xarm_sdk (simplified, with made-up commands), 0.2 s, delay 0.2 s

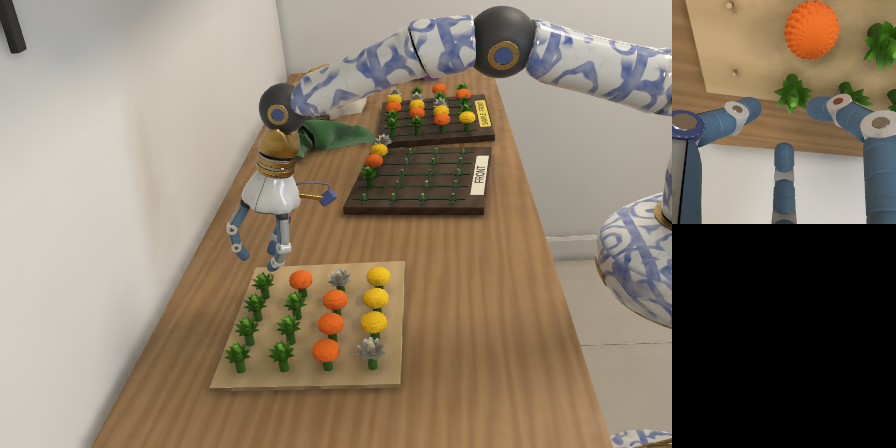R 758 17 86, 27 4 -96, 33 93 13, 42, tips 0 -29 147, 25 14 146, -25 15 146. Base. Camera 469 1045 663, 14 -88 -45, -99 -10 -11
arm.set_servo_cartesian([757.6, 16.7, 85.8, 172.1, 13.9, 158.4])
arm.set_gripper_position(253)
arm.move_thumb(0.0, -29.1, 146.7)
arm.move_index(25.5, 14.4, 146.4)
arm.move_middle(-25.2, 14.9, 146.5)
base.move(0.0, 0.0, 0.0)

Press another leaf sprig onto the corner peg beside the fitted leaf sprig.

arm.set_servo_cartesian([762.0, 27.6, 76.2, 171.8, 14.2, 158.4])
arm.set_gripper_position(252)
arm.move_thumb(0.0, -28.2, 146.0)
arm.move_index(25.6, 14.3, 146.4)
arm.move_middle(-25.2, 15.0, 146.4)
base.move(0.1, 0.2, 0.0)
